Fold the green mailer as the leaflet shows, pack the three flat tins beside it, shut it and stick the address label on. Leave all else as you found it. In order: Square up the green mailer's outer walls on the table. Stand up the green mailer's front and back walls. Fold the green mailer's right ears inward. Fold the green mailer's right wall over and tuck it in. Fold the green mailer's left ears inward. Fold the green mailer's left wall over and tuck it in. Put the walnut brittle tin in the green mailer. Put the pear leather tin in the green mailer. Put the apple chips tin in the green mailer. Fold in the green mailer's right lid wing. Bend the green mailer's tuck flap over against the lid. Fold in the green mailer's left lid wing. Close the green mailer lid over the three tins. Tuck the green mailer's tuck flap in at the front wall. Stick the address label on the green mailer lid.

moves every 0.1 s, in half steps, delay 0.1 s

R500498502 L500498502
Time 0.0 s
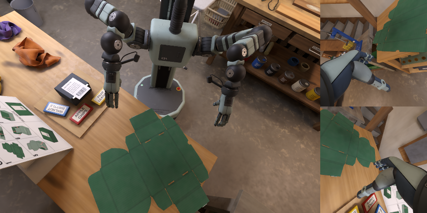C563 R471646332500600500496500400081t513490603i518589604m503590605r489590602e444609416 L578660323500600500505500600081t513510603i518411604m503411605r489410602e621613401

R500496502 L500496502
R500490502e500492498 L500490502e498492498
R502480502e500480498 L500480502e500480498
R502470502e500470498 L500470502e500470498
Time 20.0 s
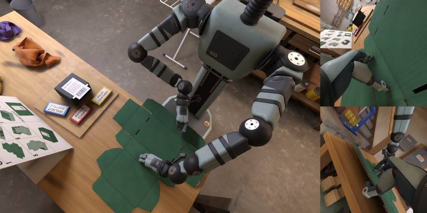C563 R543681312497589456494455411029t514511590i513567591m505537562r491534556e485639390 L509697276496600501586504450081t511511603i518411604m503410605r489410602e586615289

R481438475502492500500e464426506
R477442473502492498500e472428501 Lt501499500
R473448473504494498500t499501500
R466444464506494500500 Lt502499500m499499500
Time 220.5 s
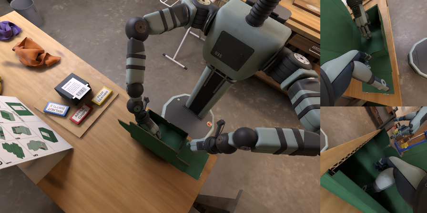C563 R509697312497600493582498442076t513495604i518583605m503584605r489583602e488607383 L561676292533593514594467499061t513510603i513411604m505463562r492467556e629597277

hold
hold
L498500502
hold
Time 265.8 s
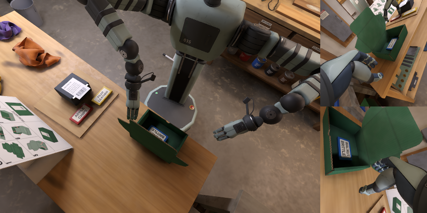C563 R484668330491599493514495401069t512498604i517580605m503580605r490580602e442583400 L579660303480598509587514547026t513480604i517441605m504441605r490441602e668605347

R444498541500462506500
R444498541498462506500
R446498541498462506500
R446498541500464508500
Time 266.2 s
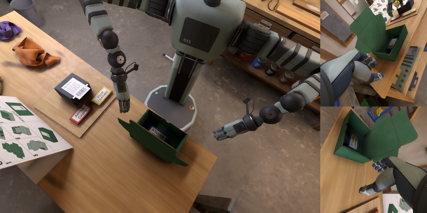C563 R473667338489599489540494409069t512498604i517580605m503580605r490580602e435590421 L579660303480598509587514547026t513480604i517441605m504441605r490441602e668605347

R444498539500464508500
R446498539500464506500
R446498541500464506500
R444498541500462506500
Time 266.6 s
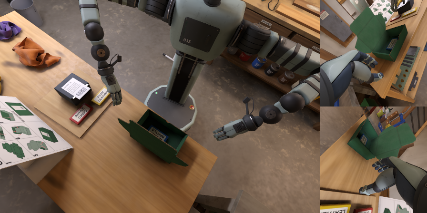C563 R463667345488598485561496421069t512498604i517580605m503580605r490580602e434594432 L579660303480598509587514547026t513480604i517441605m504441605r490441602e668605347

R444498541500462506500
R446506541500464506500
R450518538500466506500
R465540526500476506500
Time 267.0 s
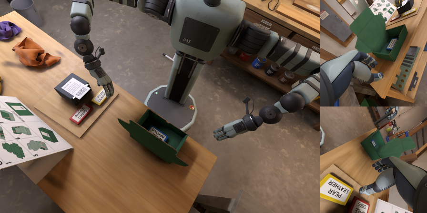C563 R451668353488597481580498440069t512498604i517580605m503580605r490580602e434599439 L579660303480598509587514547026t513480604i517441605m504441605r490441602e668605347

R483554513500488504500
R496540506
R502514502
hold
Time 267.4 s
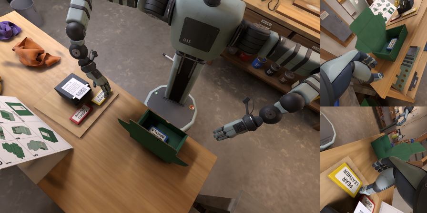C563 R446677356488597479586499450069t512498604i517580605m503580605r490580602e434599437 L579660303480598509587513547026t513480604i517441605m504441605r490441602e668605347

hold
hold
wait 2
R502498500
hold
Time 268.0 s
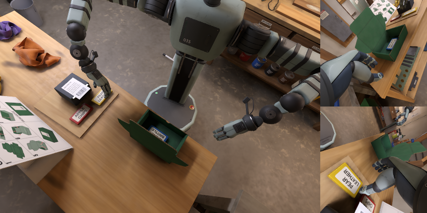C563 R446677356488597479586500449069t512498604i517580605m503580605r490580602e434599437 L579660303480598509587514547026t513480604i517441605m504441605r490441602e668605347

hold
R502500502
hold
R498510504
R490526507e498506492
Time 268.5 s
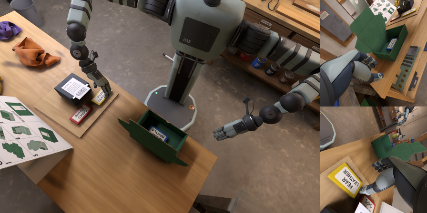C563 R446678356488597479586500449069t512498604i517580605m503580605r490580602e434599437 L579660303480598509587514547026t513480604i517441605m504441605r490441602e668605347

R483542511e496508492
R481546511500500502500e497508488
R484546509e497508484
R490542507
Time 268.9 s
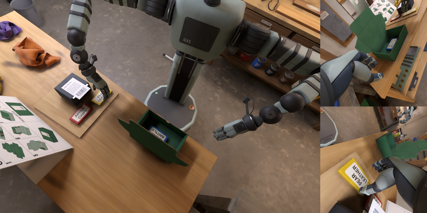C563 R442687358488597479586500449069t512498604i517580605m503580605r490580602e433601435 L579660303480598509587514547026t513480604i517441605m504441605r490441602e668605347

R494538506
R496534504
R498526502
R500512502
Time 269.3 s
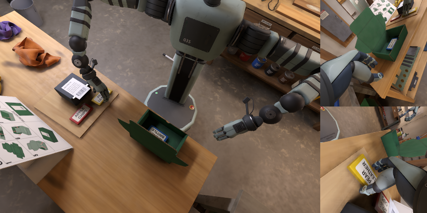C563 R441694358488597479586500449069t512498604i517580605m503580605r490580602e433602432 L579660303480598509587514547026t513480604i517441605m504441605r490441602e668605347

hold
hold
Rt500502500i500499500m500499500r500499500
Rt500505500i500496500m500495500r500496500
hold
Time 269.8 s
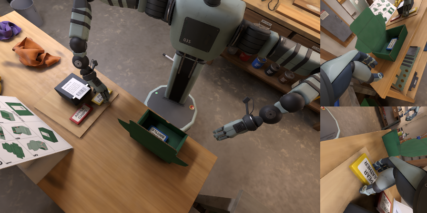C563 R441695358487597479586500449069t512499604i517579605m503580605r490580602e433602431 L579660303480598509587514547026t513480604i517441605m504441605r490441602e668605347

Rt500505500i500496500m500495500r500496500
Rt500505500i500496500m500495500r500495500
Rt500505500i500496500m500495500
Rt500505500i500496500m500495500r500495500
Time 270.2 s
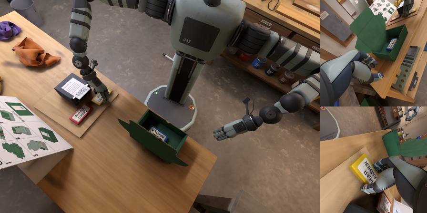C563 R441695358487597479586500449057t513504605i517575605m503574605r490575602e433602431 L579660303480598509587514547026t513480604i517441605m504441605r490441602e668605347

Rt500499500i500496500m500500499r500495500
Rt500501500i501500500r500495500
Rt500512500i500495500m500497500
Rt501524497i500490499m500493499r500498500
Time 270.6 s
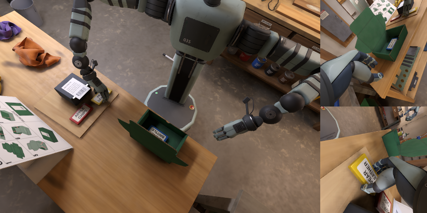C563 R441695358487597479586500449055t513505604i517571605m503572605r490570602e433602431 L579660303480598509587514547026t513480604i517441605m504441605r490441602e668605347

Rt502531494i499484498m500491499r500496499
Rr500495499
Rt501529494i500482498m501489499
hold
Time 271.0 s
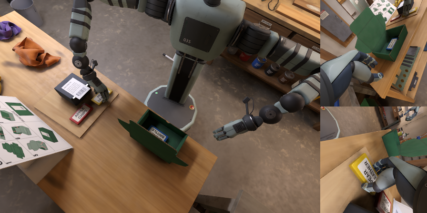C563 R441695358487597479586500449050t514508605i518571605m503571605r489568602e433602431 L579660303480598509587514547026t513480604i517441605m504441605r490441602e668605347

Rm501489498r501495500
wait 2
R502498502
R502480502
R504460500
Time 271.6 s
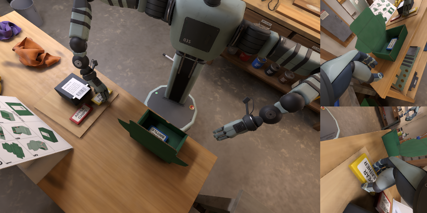C563 R441694358487597479586500449050t514508605i518571605m504571605r490567602e433602431 L579660303480598509587514547026t513480604i517441605m504441605r490441602e668605347

R512438493
R523428489500502498500
R525430487
R523442489500500500500
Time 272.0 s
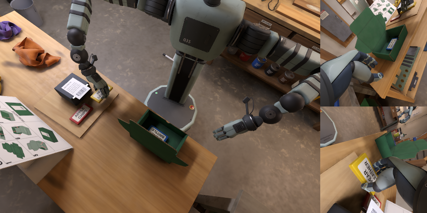C563 R445680356488597479586500449050t514508605i518571605m504571605r490567602e433600436 L579660303480598509587514547026t513480604i517441605m504441605r490441602e668605347

R514466493
hold
hold
hold
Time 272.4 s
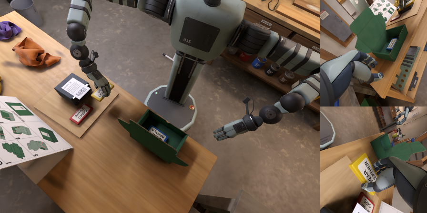C563 R446676355488597479586500449050t514508605i518571605m504571605r490567602e434599437 L579660303480598509587514547026t513480604i517441605m504441605r490441602e668605347

R508466498500504500500
R516440493500510500500
R535446480498522500500
R552472469500532500500t500530494m500490498
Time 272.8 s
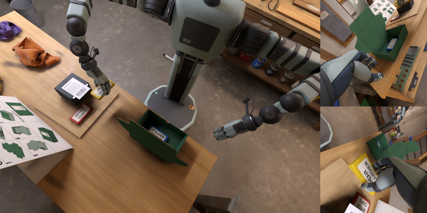C563 R450668353486597480581500442050t514508605i518571605m504571605r490567602e434598439 L579660303480598509587514547026t513480604i517441605m504441605r490441602e668605347

R558490461500538500500
R558498459500538500500
R558500459500538500500
R560500461498540500500
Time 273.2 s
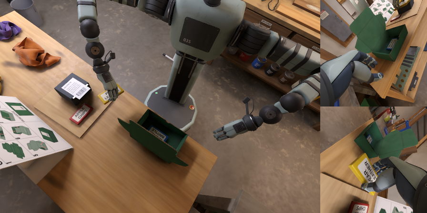C563 R462667344481597486562501422050t513508605i518571605m504571605r490567602e434592430 L579660303480598509587513547026t513480604i517441605m504441605r490441602e668605347

R560500463498540500500e510466418
R560500463498538500500e519466407
R560500461498538500500e532460391
R560500459498538500500e546458382
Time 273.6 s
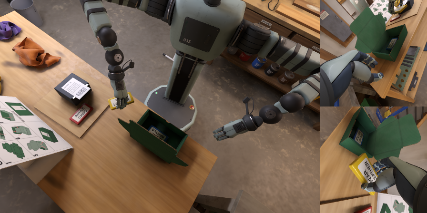C563 R474668336477597491538500407050t513508605i518571605m504571605r490567602e438584410 L579660303480598509587513547026t513480604i517441605m504441605r490441602e668605347

R560498459498540500500e560458377
R558500461500540500500
R558498463500540498500
R560498463498538498500
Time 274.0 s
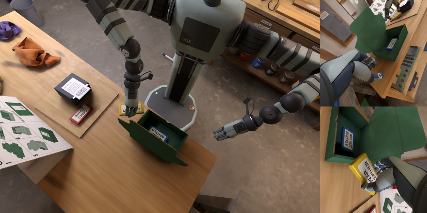C563 R486668328476597498510501401050t513508605i518571605m504571605r490567602e453576385 L579660303480598509587514547026t513480604i517441605m504441605r490441602e668605347

R560500463498538500500
R558500461498540500500
R558500461498540500500
R558500463498540500500
